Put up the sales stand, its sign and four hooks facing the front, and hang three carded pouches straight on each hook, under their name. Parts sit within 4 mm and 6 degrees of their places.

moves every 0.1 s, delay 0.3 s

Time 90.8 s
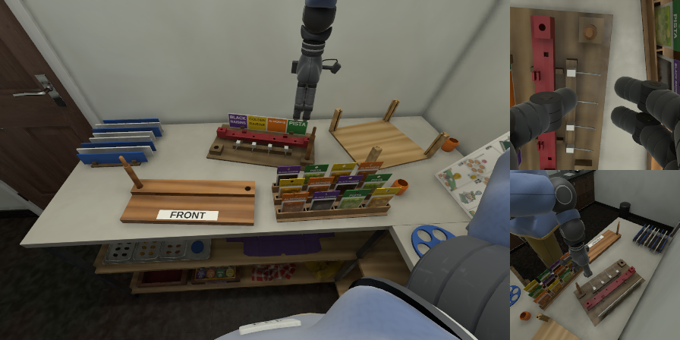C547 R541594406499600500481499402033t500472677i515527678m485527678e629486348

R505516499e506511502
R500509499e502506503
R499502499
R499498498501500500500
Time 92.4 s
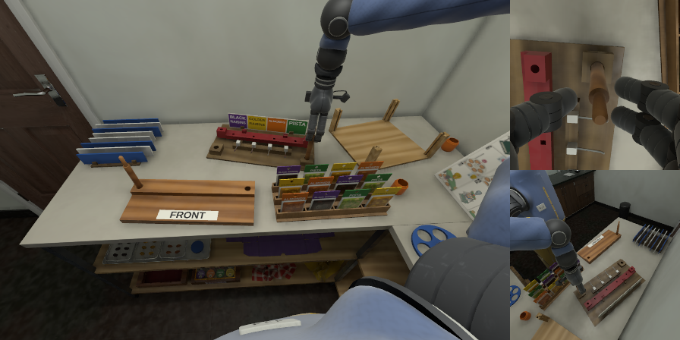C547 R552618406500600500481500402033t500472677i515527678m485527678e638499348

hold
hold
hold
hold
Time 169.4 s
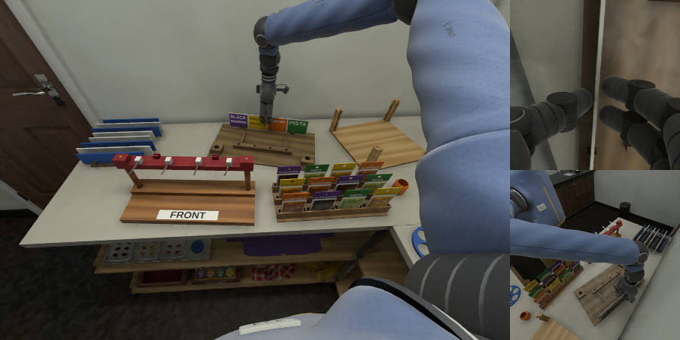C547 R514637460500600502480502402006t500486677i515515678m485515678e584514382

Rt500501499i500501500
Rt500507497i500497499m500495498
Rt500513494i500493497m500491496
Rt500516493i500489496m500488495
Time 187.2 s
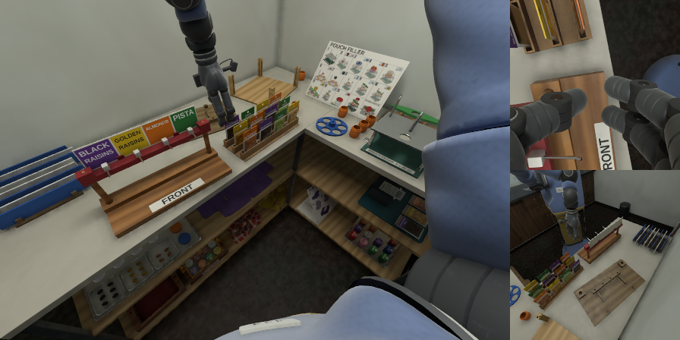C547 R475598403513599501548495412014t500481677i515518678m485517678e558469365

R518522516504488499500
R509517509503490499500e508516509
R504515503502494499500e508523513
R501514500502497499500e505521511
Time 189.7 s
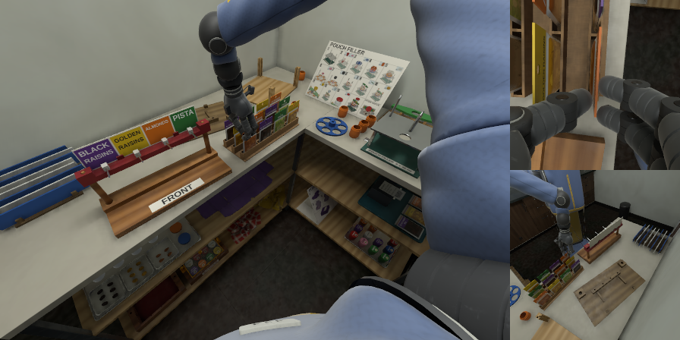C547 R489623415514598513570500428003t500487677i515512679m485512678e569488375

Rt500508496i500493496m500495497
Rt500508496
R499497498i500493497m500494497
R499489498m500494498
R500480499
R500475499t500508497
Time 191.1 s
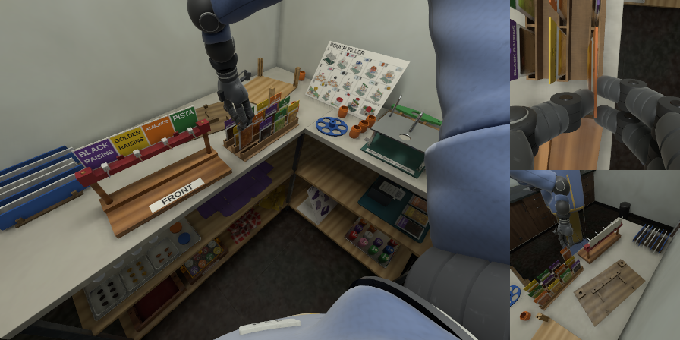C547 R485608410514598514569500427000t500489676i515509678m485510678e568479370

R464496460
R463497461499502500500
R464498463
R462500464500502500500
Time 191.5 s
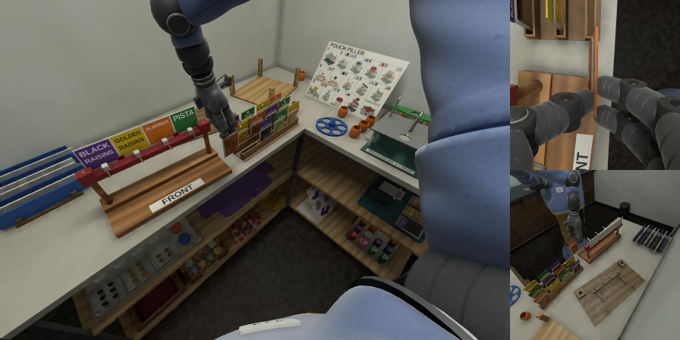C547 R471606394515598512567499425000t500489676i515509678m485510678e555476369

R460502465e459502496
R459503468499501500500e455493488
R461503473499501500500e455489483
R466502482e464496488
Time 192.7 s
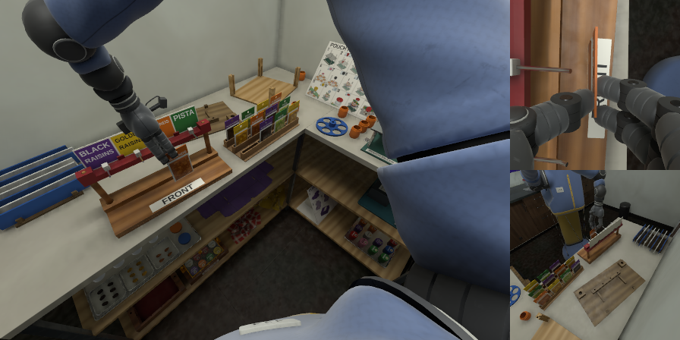C547 R431608369517598510563498422000t500490676i515509678m485510678e515474362

hold
R497499501500502499500
R495499504499503499500
R495499506498503499500
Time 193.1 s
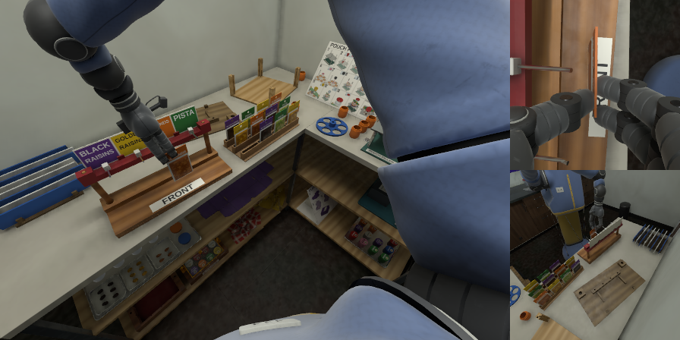C547 R431608369516598510563498422000t500490676i515509678m485510678e515474363

R495498506498502499500
R495498506499502499500
R495499504
R495500503
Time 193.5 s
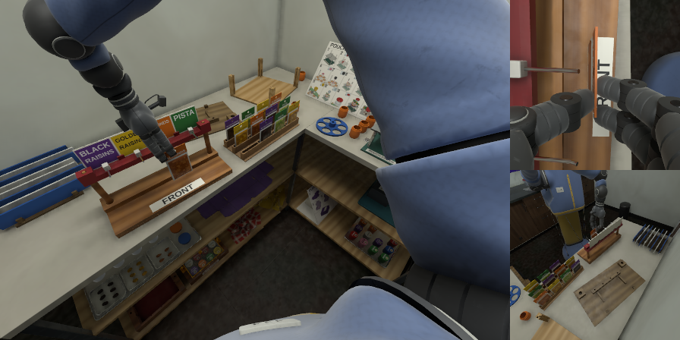C547 R430608371517598508560496420000t500490676i515509678m485510678e514475363

R496500503
R496501503
R496501502
hold
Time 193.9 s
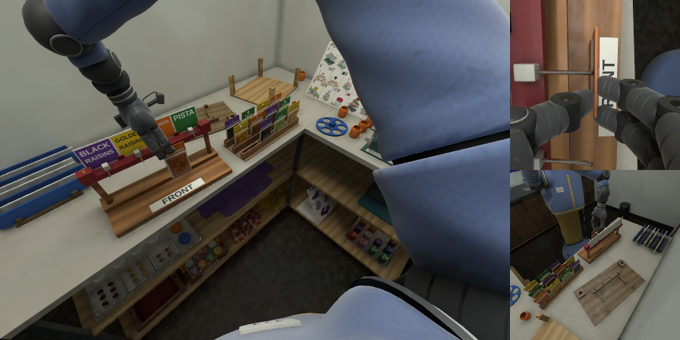C547 R428608374518598507559495419000t500490676i515509678m485510678e512476363

hold
hold
hold
Rt500506497i500495498m500495498
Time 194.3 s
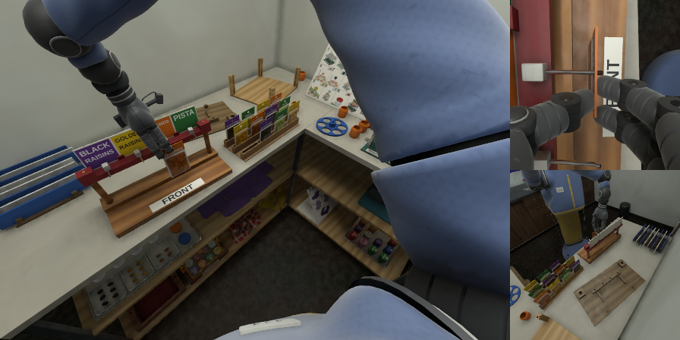C547 R427609375518598507559495419000t500490676i515509678m485510678e510477363

Rt500502499i500498499m500498499
Rt500499500i500501500m500501500
Rt500498500i500502500m500502500
Rt500497500i500503500m500504500
Rt500496500i500504500m500505500
Rt500494500i500506500m500506500
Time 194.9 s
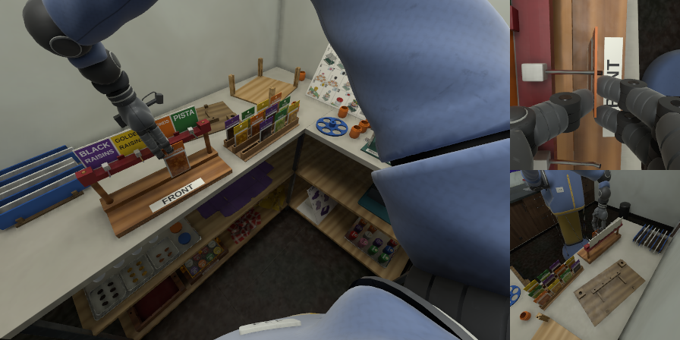C547 R427608375518598507559495419000t500489676i515510678m485510678e510477363

Ri500505500m500504500
Ri500504500
hold
R500497499
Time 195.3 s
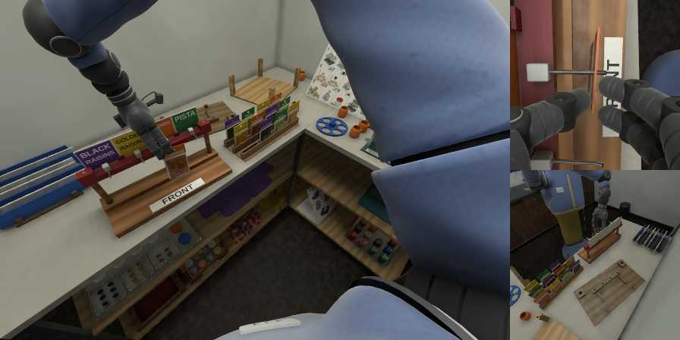C547 R427608375518598507559495419008t500484676i515514678m485515678e510477363

R500489499
R500481499
R504478502500499500500e505487493
R510480507
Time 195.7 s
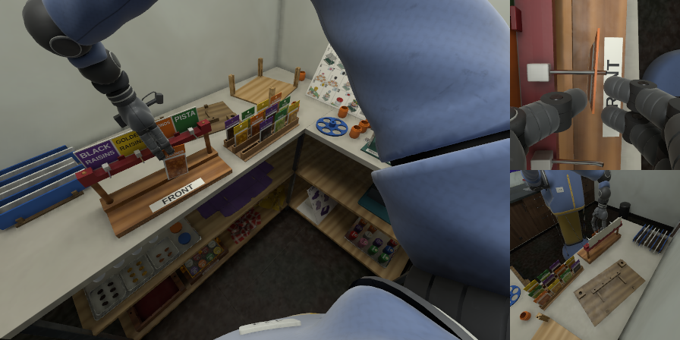C547 R427608375518598507559495419014t500481676i515517678m485517678e511477363

R520485515501498500500
R530491522501498500500
R538495527501498500500
R541498530501497500500e537498508
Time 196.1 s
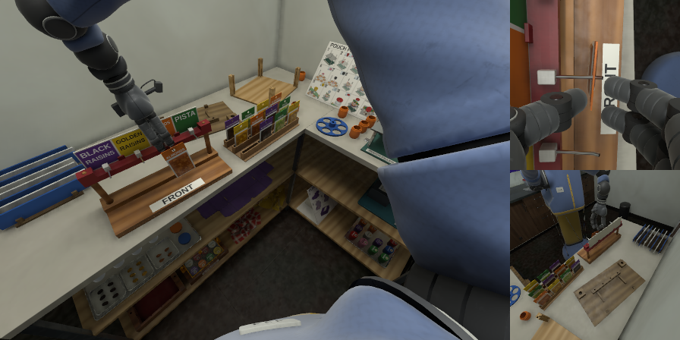C547 R429600377518598507559495420014t500481676i515518678m485517678e514471360

R541502531501497500500e535500508
R539505531501498500500e533503508
R539508532501498500500e532506508
R538509534501498500500e530507508
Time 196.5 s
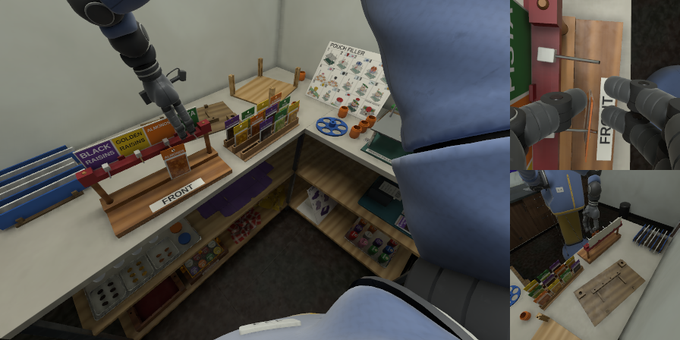C547 R445598388517598509562496422014t500481676i515518678m485517678e529469363

R535510536501498500500
R532511536501497500500
R530514535501497500500
R527516533502498500500e524526517
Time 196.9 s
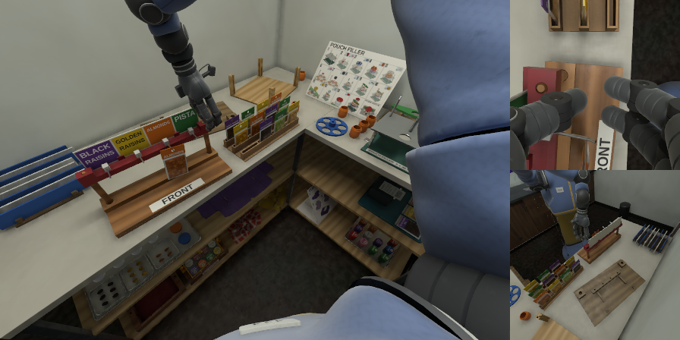C547 R463601403516598510565497424014t500481676i515518678m485517678e544470366

R519518525502498500500e520528517
R513519517
R505518507501499500500
R500515501
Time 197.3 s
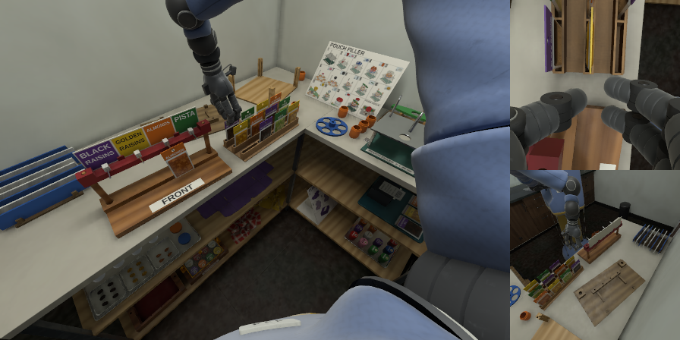C547 R476608419515598512568498427014t500481676i515518678m485517678e555478371

R499508499
hold
hold
R500498498
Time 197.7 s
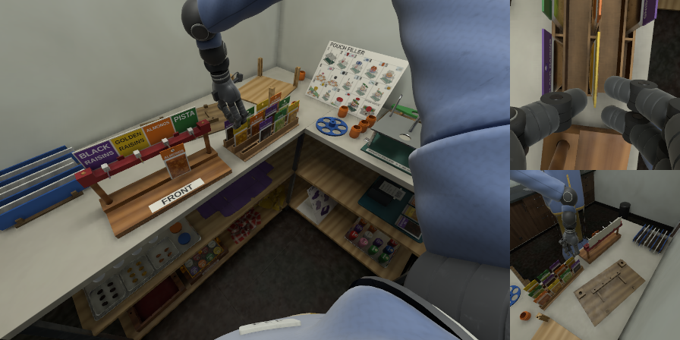C547 R480617424515598512569499428014t500481676i515518678m485517678e557484374

hold
hold
hold
hold
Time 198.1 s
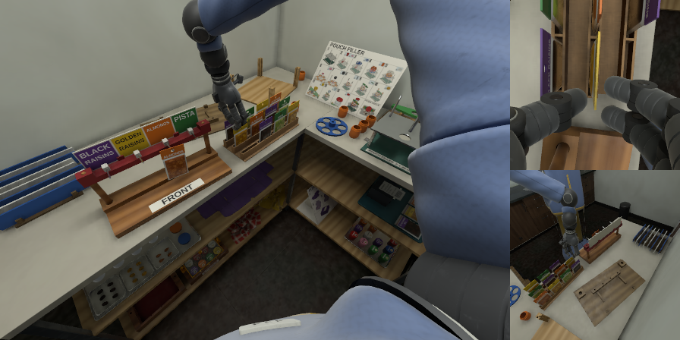C547 R480617424515598513569499428014t500481676i515518678m485517678e557485374

hold
hold
hold
hold
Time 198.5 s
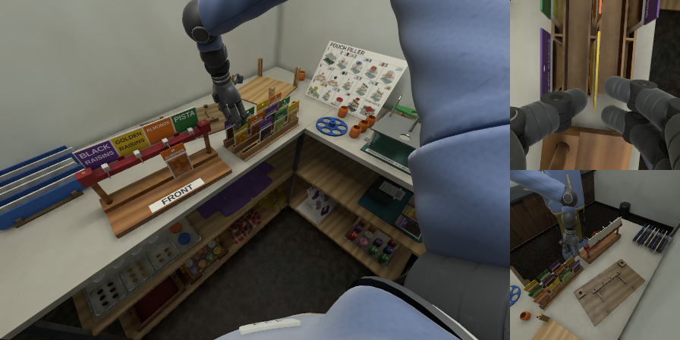C547 R480617424515598513569499428014t500481676i515518678m485517678e557485374

hold
hold
hold
R500504499501499500500
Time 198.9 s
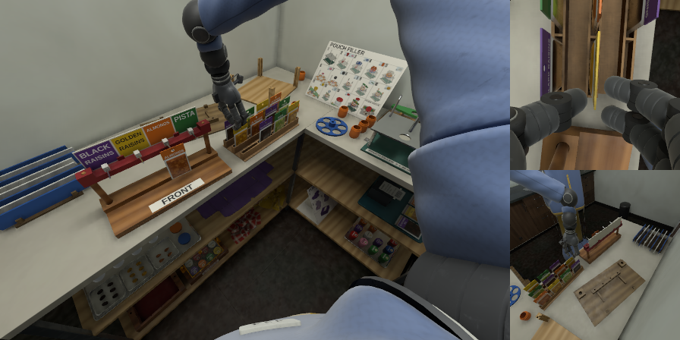C547 R480617424515598513569499428014t500481676i515518678m485517678e557485374

R500510499
R500512499
R499510499e504515508
hold
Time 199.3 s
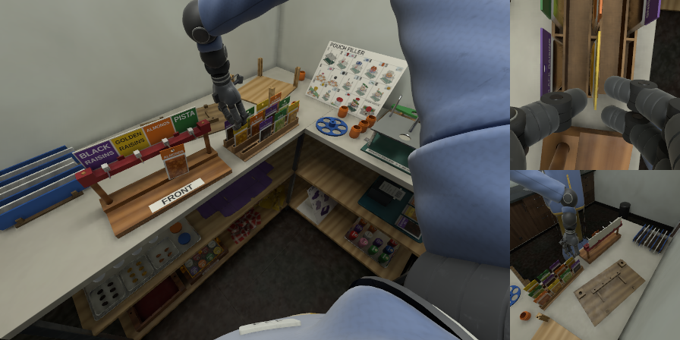C547 R480618424515598514570499428014t500481676i515518678m485517678e557485375

R500501498
hold
hold
R499498499
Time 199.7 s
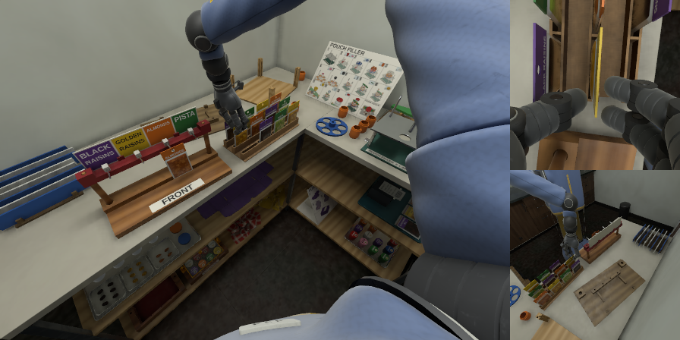C547 R480623424514598514570500428014t500481676i515518678m485517678e558490377

hold
hold
hold
hold
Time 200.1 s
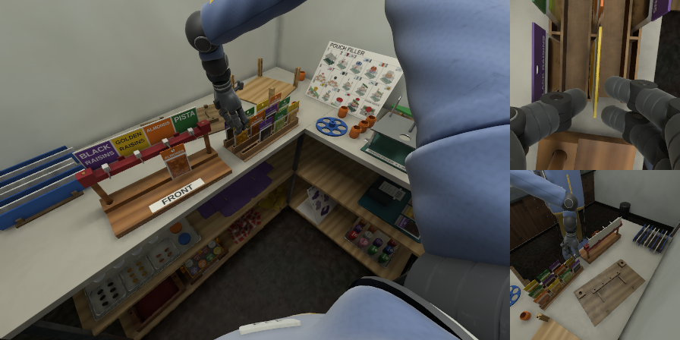C547 R480623424515598514570500428014t500481676i515518678m485517678e558490377

hold
hold
hold
hold
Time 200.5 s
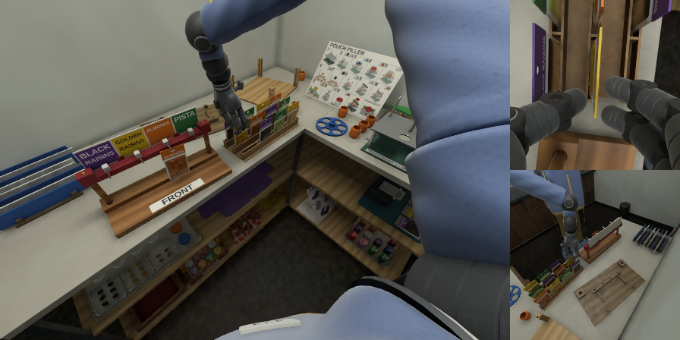C547 R480623424515598514570500428014t500481676i515518678m485517678e558490377

Ri500499500m500499500
Rt500505500i500495500m500495500
hold
Ri500495500m500495500
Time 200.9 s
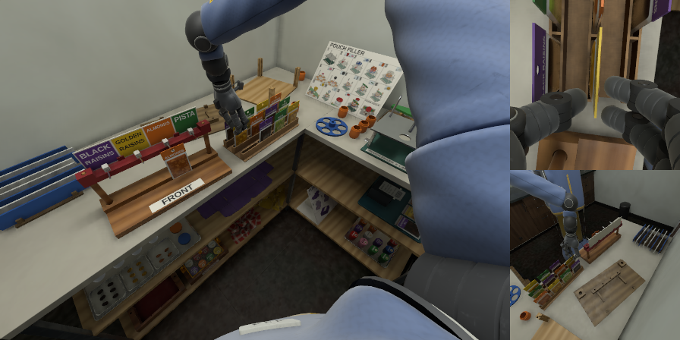C547 R480623424515598514570500428014t500481676i515518678m485517678e558490377

Rt500505500i500495500m500495500
Rt500505500i500495500m500495500
Ri500495500m500495500
R500493499t500501499i500499499m500499499
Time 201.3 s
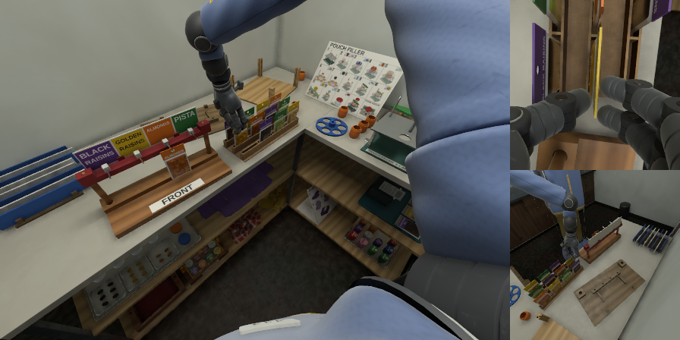C547 R480623424515598514570500428005t500486676i515513678m485513678e558490377

R500484499t500504498i500497498m500497498
R499477498t500508496i500495497m500495497
R499474498i500494497m500494497
R496474494t500508497i500494498
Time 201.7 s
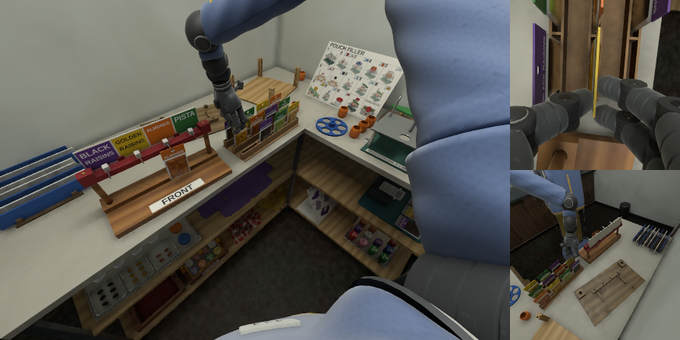C547 R480622424515598514570500428000t500488677i515510679m485510679e558489377

R492476486500501500500m500494498
R487479476i500494498
R481481467500501500500e489488493
R477486459500502499500e484489494
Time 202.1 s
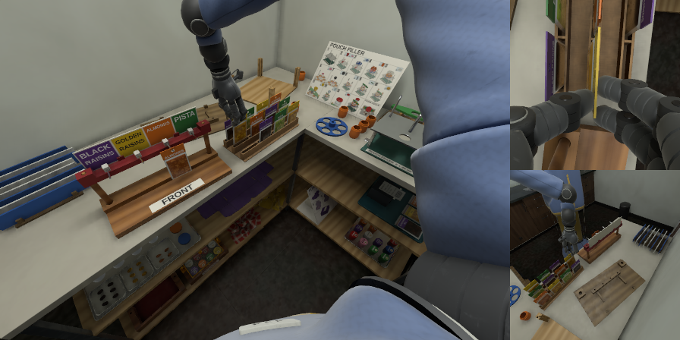C547 R480612424514598514570500428000t500489676i515509678m485509677e559484374

R476489455e482493496
R474492455499501500500e481495497
R473496455499501500500e478496497
R472498456499501500500
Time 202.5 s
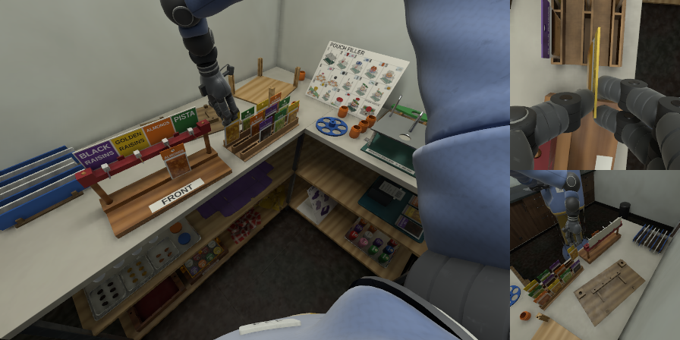C547 R472605410515598514568500427000t500489676i515509678m485509678e555478370

R471500456499501500500
R470501457499501500500e466490490
R469502458499501500500e462485484
R467502459500502500500e463493489
